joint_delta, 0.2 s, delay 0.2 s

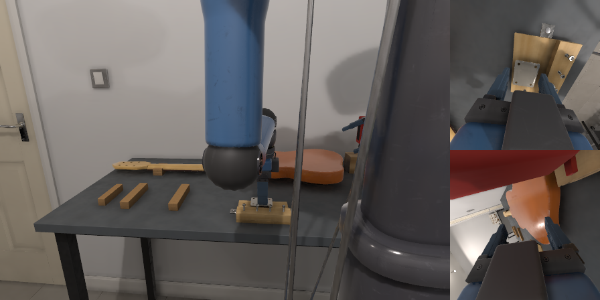R joints 17 19 75 60 -89 5, 596 -173 154, 30 81 -50, -18 -47 -87, 81. L joints -11 -14 113 1 -98 -82, 344 160 44, 1 -2 -100, -100 6 -1, 63. Torso joints 800. Base. Camera -389 195 391, 96 10 -27, 10 -100 -2

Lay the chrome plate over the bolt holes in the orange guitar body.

R500500499500500500500 L500501470500526498500 B500500500
